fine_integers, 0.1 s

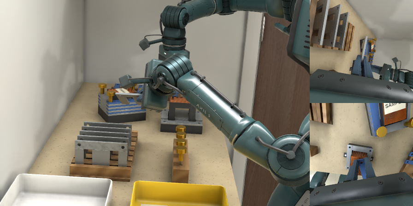R 380 -291 115, -1 -1 -100, 22 -98 1, 19. L 492 -79 161, 22 -82 -53, -14 -56 81, 5. Base. Camera 646 1118 553, -15 -94 -32, -99 14 5
37981,-29075,11509,31093,3444,-215,1937,49189,-7856,16137,21480,-289,3179,493,0,0,0

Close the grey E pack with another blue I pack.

39983,-24489,11609,31402,-645,-142,971,47000,-6551,16320,19355,63,2190,0,9,1,3
